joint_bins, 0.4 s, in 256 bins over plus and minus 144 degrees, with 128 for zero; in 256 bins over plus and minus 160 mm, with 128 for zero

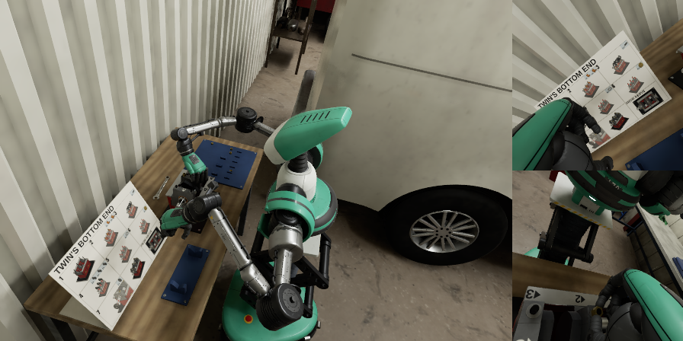R joints 104 23 -92 77 131 -97 -97, 447 -32 176, 1 -1 -100, -90 45 -1, 3, tips 17 33 106, 19 57 108, 7 44 74, -10 40 66, -21 39 59. L joints 103 101 -65 134 90 -81 33, 380 341 281, 0 1 -100, -100 1 0, 22, tips 15 -21 124, 15 -72 125, 6 -43 74, -10 -40 66, -21 -39 60. Torso joints 230. Base. Camera 96 935 1112, 9 -77 -63, -96 -23 14

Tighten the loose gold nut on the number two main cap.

133 143 123 147 123 157 167 0 129 137 124 130 120 123 128 128 125 128 128 126 128 128 125 128 128 128 128 128 128 128 59 128 128 128 128 128 128 128 128 128 128 128 128 128 128 128 128 128 128 128
